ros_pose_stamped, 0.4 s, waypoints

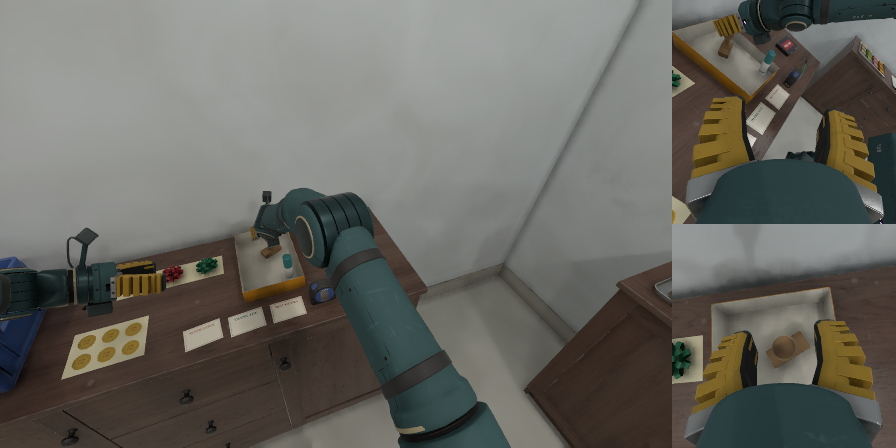R 815 -71 98, 69 1 -73, 2 -100 0, 54. L 580 174 248, 24 -88 -41, -85 -40 36, 63. Camera 89 -29 716, 72 -26 -65, -34 -94 0
right_pose: {position: {x: 0.8150, y: -0.0711, z: 0.0976}, orientation: {x: -0.929, y: -0.007, z: -0.370, w: 0.004}}
right_gripper: {position: 0.0535}
left_pose: {position: {x: 0.5801, y: 0.1743, z: 0.2481}, orientation: {x: 0.755, y: -0.365, z: 0.358, w: 0.410}}
left_gripper: {position: 0.0635}

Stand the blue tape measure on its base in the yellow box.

right_pose: {position: {x: 0.7517, y: -0.1216, z: 0.1531}, orientation: {x: -0.929, y: 0.004, z: -0.371, w: -0.004}}
right_gripper: {position: 0.0872}
left_pose: {position: {x: 0.5830, y: 0.0790, z: 0.2033}, orientation: {x: 0.735, y: -0.469, z: 0.329, w: 0.362}}
left_gripper: {position: 0.0619}
